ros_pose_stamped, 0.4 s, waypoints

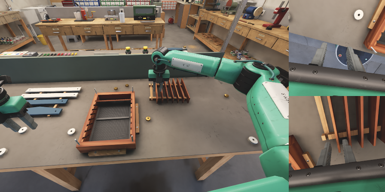R 676 -189 89, 1 0 -100, -19 -98 0, 26. L 447 360 178, 0 -1 -100, 0 -100 1, 45. Base. Head -10 42. Camera 138 -14 543, 73 -13 -67, -17 -98 0
right_pose: {position: {x: 0.6761, y: -0.1891, z: 0.0894}, orientation: {x: 0.996, y: -0.093, z: 0.003, w: 0.002}}
right_gripper: {position: 0.0261}
left_pose: {position: {x: 0.4474, y: 0.3600, z: 0.1783}, orientation: {x: 1.000, y: 0.000, z: 0.000, w: 0.004}}
left_gripper: {position: 0.0450}
base: {forward: 0.0000, left: 0.0000, turn_left: 0.000}
head: {pan: -0.174, tilt: 0.734}

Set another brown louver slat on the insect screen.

right_pose: {position: {x: 0.6773, y: -0.1900, z: 0.0504}, orientation: {x: 0.996, y: -0.092, z: 0.005, w: 0.001}}
left_pose: {position: {x: 0.4468, y: 0.3604, z: 0.1784}, orientation: {x: 1.000, y: 0.000, z: 0.000, w: 0.004}}
base: {forward: -0.0001, left: 0.0001, turn_left: 0.000}
